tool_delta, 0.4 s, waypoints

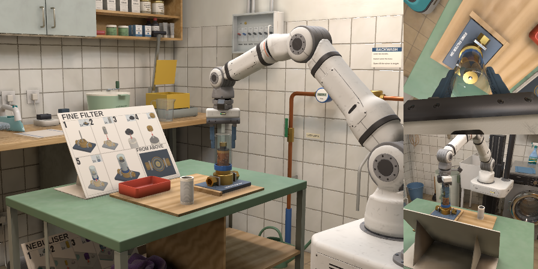R 71 283 1676, 1 100 0, -100 1 2, 58. Camera 441, 0 15 99, 100 0 0

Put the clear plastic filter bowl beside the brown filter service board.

R502501399500500553491
